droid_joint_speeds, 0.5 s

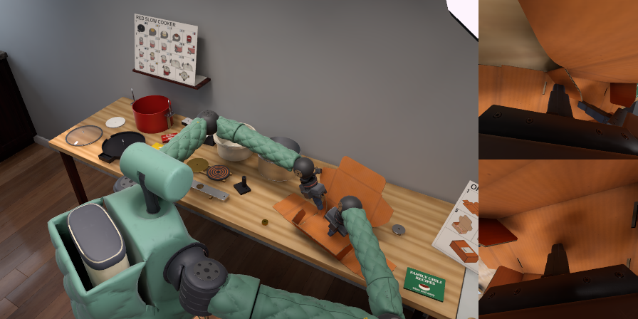R joints 76 50 -80 110 91 -77 54, 725 -167 15, -2 30 -95, 7 -95 -30, 0. L joints 90 32 -96 106 82 -59 82, 771 -50 50, 20 -38 -90, 6 -92 40, 0. Torso joints 594. Base. Camera -215 -872 1289, 45 65 -62, 81 -58 -2

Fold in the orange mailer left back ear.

[0.00, 0.00, 0.00, 0.00, -0.01, 0.01, 0.00, 1.00, 0.02, -0.17, -0.05, -0.16, 0.01, -0.08, -0.18, 1.00, 0.005, 0.000, 0.000, 0.000]
